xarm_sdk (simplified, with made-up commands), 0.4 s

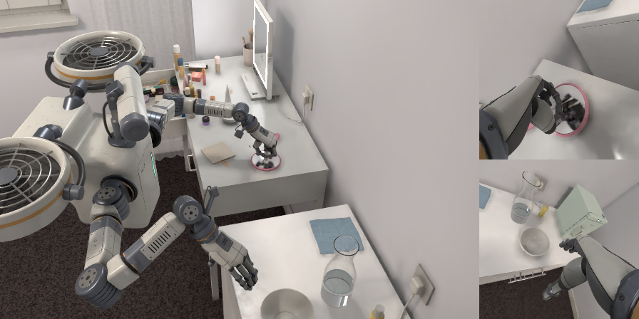R 406 -299 258, -1 0 -100, 97 -26 -1, 96, tips 15 -12 123, 21 106 124, 4 106 125, -13 107 122, -28 104 102. L 424 423 21, 1 1 -100, -99 12 0, 0, tips 17 -39 105, 20 -51 107, 7 -44 64, -10 -42 57, -22 -41 52. Camera 539 -1013 1258, -11 75 -65, 99 14 -1
right.set_servo_cartesian([406.4, -299.3, 257.6, -179.4, 0.3, 74.8])
right.set_gripper_position(850)
right.move_thumb(15.0, -12.0, 123.1)
right.move_index(21.1, 105.6, 124.2)
right.move_middle(4.0, 106.3, 125.3)
right.move_ring(-12.5, 106.7, 121.6)
right.move_little(-28.1, 104.4, 102.2)
left.set_servo_cartesian([423.7, 423.4, 21.0, -179.7, 0.4, -96.7])
left.set_gripper_position(0)
left.move_thumb(17.5, -38.8, 105.3)
left.move_index(20.0, -51.0, 107.3)
left.move_middle(6.6, -44.2, 64.2)
left.move_ring(-10.4, -41.7, 57.3)
left.move_little(-21.8, -41.4, 52.0)

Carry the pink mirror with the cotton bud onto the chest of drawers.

right.set_servo_cartesian([406.3, -299.2, 257.8, -179.4, 0.3, 74.8])
left.set_servo_cartesian([423.8, 423.4, 9.5, -179.6, 0.5, -96.5])
left.move_thumb(17.6, -41.6, 103.9)
left.move_index(19.8, -48.8, 105.7)
left.move_middle(6.6, -44.2, 64.1)
left.move_ring(-10.6, -41.9, 57.1)
left.move_little(-21.4, -41.4, 51.8)
